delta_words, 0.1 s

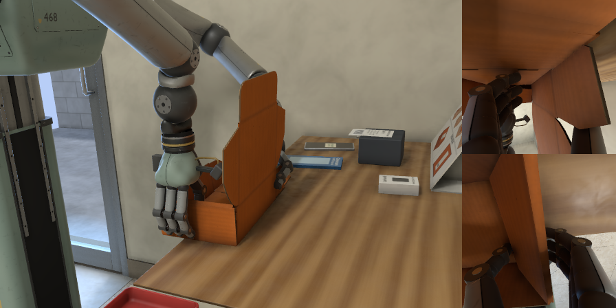R -104 349 750, 0 100 -1, -44 -1 -90, 53, tips 0 -53 145, 23 16 147, 0 17 147, -23 18 147. L 59 335 911, -10 55 -83, 97 -13 -21, 47, tips 0 29 145, 23 -38 146, 0 -36 146, -23 -36 146. Base. Camera 1135, -1 28 96, 100 5 0

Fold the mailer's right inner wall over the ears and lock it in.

R right 1 down 1 away 1 close 16t500508500i500497499m500498499r500497499 L left 5 down 17 away 2 tipright 1 close 15t500494499i500494502m500500500r500500500 B500500500
